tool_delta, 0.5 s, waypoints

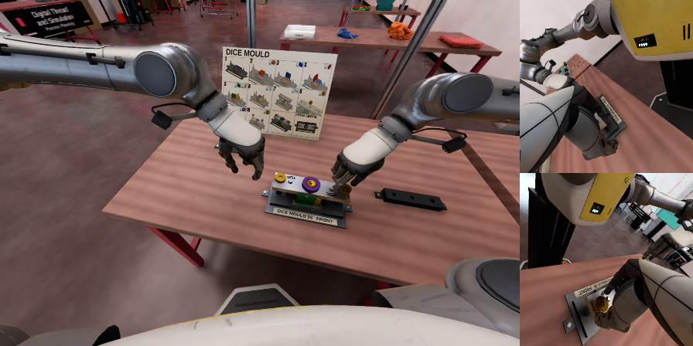R 225 365 264, 0 100 0, -93 0 -36, 23, tips 14 23 134, 16 78 136, 7 46 80, -11 44 71. L -37 320 271, 0 100 0, -93 0 38, 23, tips 14 -24 134, 16 -78 136, 7 -47 80, -11 -44 71. Base. Camera 473, 0 77 64, 100 0 0

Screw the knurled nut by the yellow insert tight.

R479471432500500542499t500500500i500500500m500500500r500500499 L500500500500500500499t500500500i500501500m500500500r500500500 B500500500
